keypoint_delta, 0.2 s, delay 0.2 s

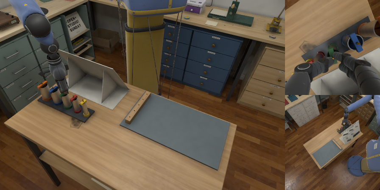R -391 716 765, 0 100 0, -48 1 88, 4, tips 0 -7 176, 15 10 179, -15 28 178. Base. Camera 853, 2 70 72, 100 -3 0

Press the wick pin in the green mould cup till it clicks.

R499500500503499498499499506t500493501i500492496m500500500 B500500500
